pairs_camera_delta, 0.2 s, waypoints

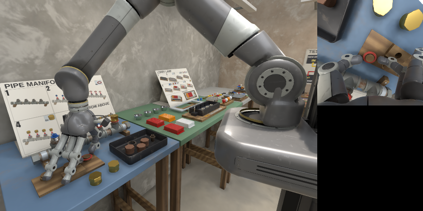R -255 181 576, 1 96 27, -25 27 -93, 39, tips 0 -32 158, 30 122 160, 0 30 161, -30 125 157. Base. Camera 1199, -1 -96 -27

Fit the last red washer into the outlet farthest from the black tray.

position x=+0 y=+0 z=+0 grip=-11 thumb thumb_x=+0 thumb_y=+5 thumb_z=+0 index index_x=+0 index_y=+3 index_z=-3 middle middle_x=+0 middle_y=-5 middle_z=-1 ring ring_x=+0 ring_y=+0 ring_z=+0 | base forward=+0 left=+0 turn_left=+0.0
